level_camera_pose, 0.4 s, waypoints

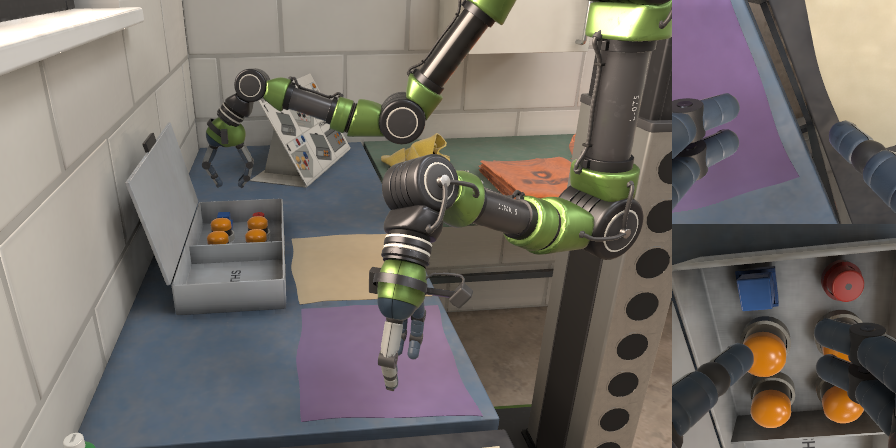R -259 456 1288, 0 100 -1, 99 0 10, 35, tips 0 -27 146, 12 26 147, -12 26 147. L 79 475 613, 0 100 0, -36 0 -93, 52, tips 0 35 146, 12 -34 146, -12 -34 146. Base. Camera 594, 0 41 91, 100 1 0
R435614572500600499599500510035t500500500i500500500m500500500 L520619403500600500464500407052t500500500i500500500m500500500 B500500500

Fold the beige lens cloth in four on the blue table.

R435614572500600499599500510036 L513619406500600500464500407053i500499500 B478511500
